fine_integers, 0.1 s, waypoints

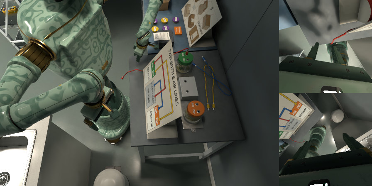R 372 -294 1321, 0 0 -100, 0 -100 0, 110. L 245 212 1004, -17 -1 -99, 7 -100 0, 44. Base. Camera 630 -444 1959, -25 39 -89, 89 45 -5
37233,-29378,132111,31411,1,-15,11000,24538,21184,100411,31238,1079,-2623,4362,0,0,0

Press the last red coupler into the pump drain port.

37185,-29374,132050,31416,0,-8,11000,21430,18474,98411,30811,2952,-3253,4562,1,-7,-2
